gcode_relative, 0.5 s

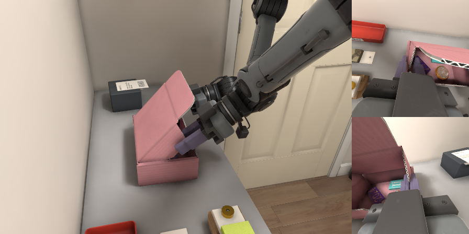R 461 -233 94, 98 -3 -19, -2 -100 2, 6. L 461 -20 112, 81 -5 -59, -8 -100 -2, 22. Camera 581 469 497, -18 -83 -52, -98 21 0

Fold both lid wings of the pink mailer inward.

T1 G91 G1 X0.0 Y-0.2 Z0.0 A0.0 B0.0 C0.0 S0.3
T2 G91 G1 X-67.6 Y-3.0 Z69.2 A10.3 B1.1 C-6.4 S22.1
